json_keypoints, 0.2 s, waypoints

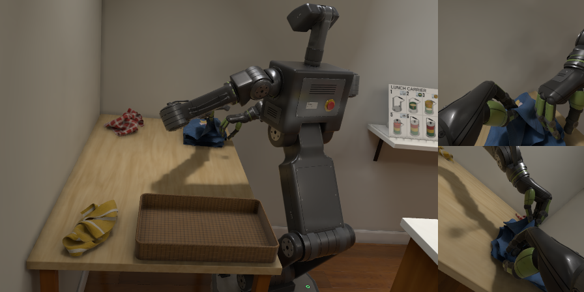R 428 90 54, 9 33 -94, 26 90 34, 16, tips 15 31 124, 21 62 125, 4 61 125, -13 63 121, -27 64 109. L 471 165 135, 42 -44 -80, -80 24 -55, 0, tips 17 -40 125, 22 -52 126, 8 -49 127, -13 -47 121, -28 -49 110. Base. Camera -1130 977 722, 81 -45 -38, -43 -89 13
{"right": {"points": [417.4, 50.6, 166.9, 423.7, 74.0, 48.0, 433.0, 106.5, 60.3], "thumb": [14.9, 30.9, 124.3], "index": [20.6, 62.3, 125.3], "middle": [3.6, 61.5, 125.4], "ring": [-12.5, 62.6, 121.4], "little": [-27.5, 63.9, 109.4]}, "left": {"points": [420.8, 217.5, 230.7, 463.2, 167.3, 129.8, 479.1, 162.5, 140.8], "thumb": [16.6, -39.9, 124.9], "index": [22.0, -51.9, 126.0], "middle": [7.7, -49.3, 126.8], "ring": [-12.8, -46.7, 121.4], "little": [-27.8, -49.0, 109.6]}, "base": [0.0, 0.0, 0.000]}

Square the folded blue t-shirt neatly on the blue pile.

{"right": {"points": [418.0, 51.2, 168.3, 425.3, 78.1, 50.8, 432.6, 103.6, 60.4], "thumb": [14.9, 34.9, 124.3], "index": [20.6, 57.3, 125.3], "middle": [3.6, 56.5, 125.4], "ring": [-12.5, 57.6, 121.4], "little": [-27.5, 58.9, 109.4]}, "left": {"points": [420.8, 217.5, 230.8, 463.1, 167.3, 129.8, 479.1, 162.5, 140.9], "thumb": [19.3, -72.8, 108.3], "index": [19.0, -32.4, 117.0], "middle": [4.7, -38.1, 120.3], "ring": [-12.8, -46.6, 121.4], "little": [-27.8, -49.8, 109.6]}}
